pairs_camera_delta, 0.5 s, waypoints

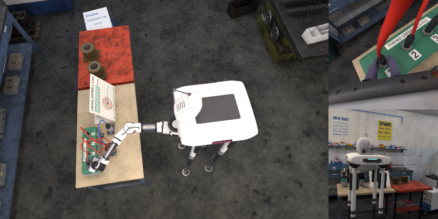R -631 454 1859, -66 10 74, 29 -88 38, 27. Base. Camera 2018, -3 -42 -91

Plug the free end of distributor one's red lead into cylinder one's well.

position x=+41 y=-6 z=-39 rotation rx=+0.0 ry=+0.1 rz=+0.0 | base forward=+0 left=+0 turn_left=+0.0
